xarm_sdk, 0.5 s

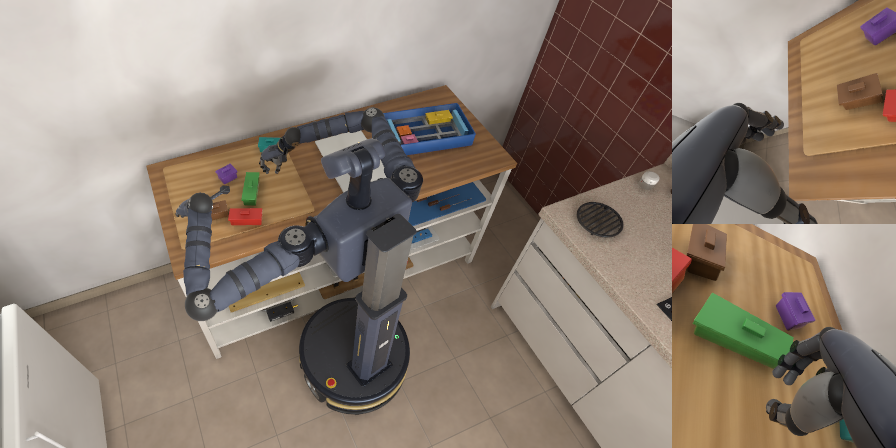R 601 21 106, 0 -1 -100, 73 69 -1, 23, tips 15 28 124, 23 66 125, 6 66 125, -10 40 66, -21 39 60. L 418 414 242, 0 0 -100, -99 -15 0, 96, tips 15 12 123, 21 -106 124, 4 -106 125, -13 -107 122, -28 -104 102. Base. Camera -690 633 1572, 49 -36 -79, -58 -81 1
right.set_servo_cartesian([600.6, 21.2, 105.7, -179.7, 0.1, 133.4])
right.set_gripper_position(205)
right.move_thumb(14.5, 27.8, 124.3)
right.move_index(23.3, 65.9, 125.1)
right.move_middle(6.1, 66.0, 125.1)
right.move_ring(-9.6, 40.3, 66.3)
right.move_little(-21.1, 38.9, 59.6)
left.set_servo_cartesian([418.1, 414.0, 242.1, -179.8, 0.1, -81.3])
left.set_gripper_position(850)
left.move_thumb(15.1, 12.0, 123.1)
left.move_index(21.1, -105.7, 124.2)
left.move_middle(4.0, -106.2, 125.3)
left.move_ring(-12.6, -106.9, 121.5)
left.move_little(-28.2, -104.4, 102.2)
base.move(0.0, 0.0, 0.0)

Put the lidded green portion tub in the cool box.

right.set_servo_cartesian([623.3, 117.5, 100.3, -179.8, 0.2, 143.1])
right.move_thumb(14.7, 28.2, 124.3)
right.move_index(23.1, 65.6, 125.1)
right.move_middle(6.1, 65.9, 125.1)
right.move_ring(-9.7, 40.6, 65.9)
right.move_little(-20.8, 38.8, 59.6)
left.set_servo_cartesian([418.1, 414.0, 242.2, -179.8, 0.1, -81.4])
